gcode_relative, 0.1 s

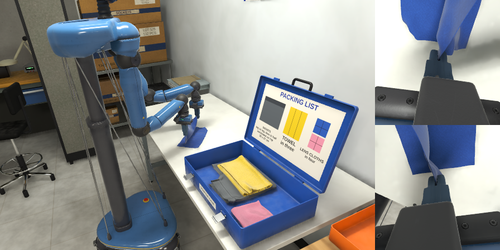R 374 -89 95, 2 -1 -100, 76 -65 2, 2. L 545 111 95, 2 -1 -100, -76 65 -2, 2. Base. Camera -101 -1467 850, 30 85 -43, 93 -37 -7

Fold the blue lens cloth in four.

T1 G91 G1 X0.0 Y0.0 Z0.0 A0.0 B0.0 C0.0 S0.0
T2 G91 G1 X0.0 Y0.0 Z0.0 A0.0 B0.0 C0.0 S3.4
